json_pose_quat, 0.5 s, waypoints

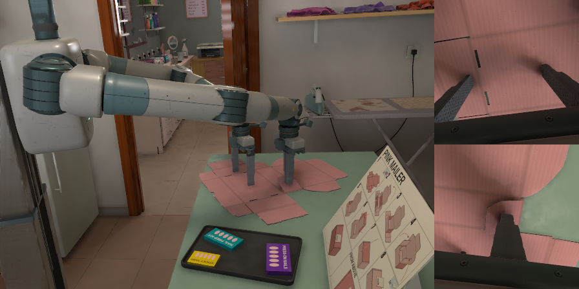R 760 -46 34, 0 0 -100, 10 -99 0, 0. L 636 95 15, 0 0 -100, 10 -99 0, 128. Base. Camera 228 -1166 610, 23 92 -33, 96 -26 -6
{"right": {"position": [0.760, -0.046, 0.034], "rotation": [0.002, 0.999, 0.050, 0.000], "gripper": 0.000}, "left": {"position": [0.636, 0.095, 0.015], "rotation": [0.000, 0.999, 0.050, 0.000], "gripper": 0.128}, "base": [0.000, 0.000, 0.000]}

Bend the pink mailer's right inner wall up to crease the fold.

{"right": {"position": [0.754, -0.117, 0.064], "rotation": [0.001, 0.999, 0.050, -0.001]}, "left": {"position": [0.636, 0.095, 0.007], "rotation": [0.000, 0.999, 0.050, -0.001]}}
